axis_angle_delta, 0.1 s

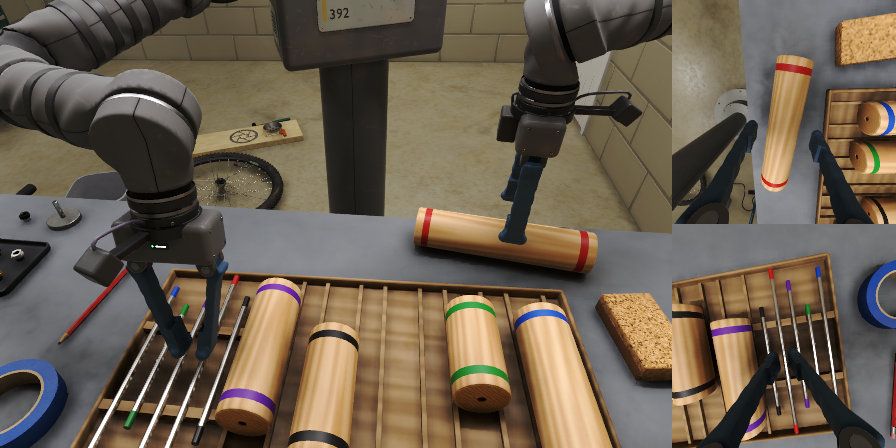R 577 -345 59, 22 -8 -97, -34 -94 0, 13. L 487 107 84, -1 0 -100, 86 -51 -1, 82. Camera 912 -232 475, -76 14 -63, 22 97 -5

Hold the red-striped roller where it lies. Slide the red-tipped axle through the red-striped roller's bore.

right position: 0.5 -0.1 -2.4; rotation: -0.07 -0.91 0.40 0.1
left position: -0.1 0.0 -3.4; rotation: -0.32 -0.70 0.64 0.8; gripper: 7.6
